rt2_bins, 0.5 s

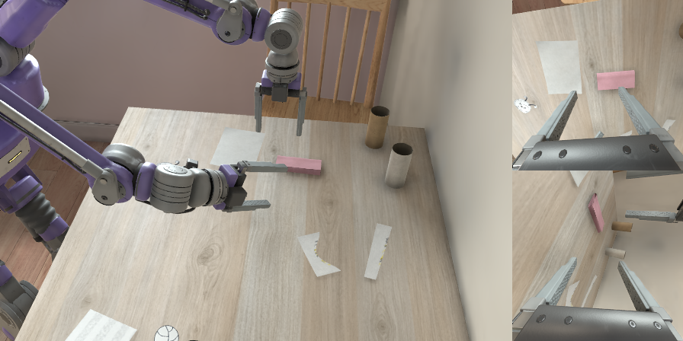R 634 218 79, 42 80 -42, 20 37 91, 80. L 565 372 102, 0 0 -100, 92 38 0, 80. Camera 1001 -497 839, -37 65 -67, 86 50 1

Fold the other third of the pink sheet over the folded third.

1 128 128 128 128 128 128 0 128 128 128 128 128 128 0
